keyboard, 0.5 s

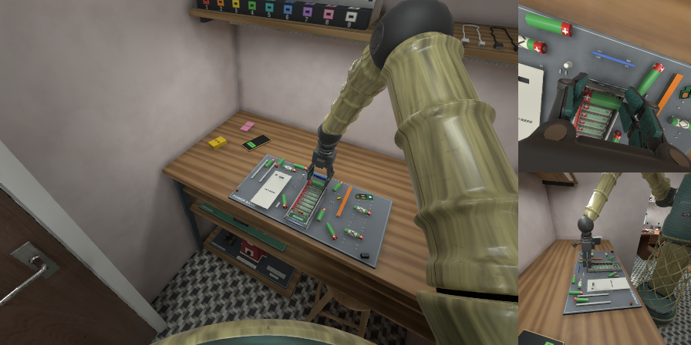R 256 727 732, 0 100 0, 86 0 -51, 64. Base. Camera 797, 0 69 72, 100 0 0

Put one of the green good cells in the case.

> d1 f11 e1 x10
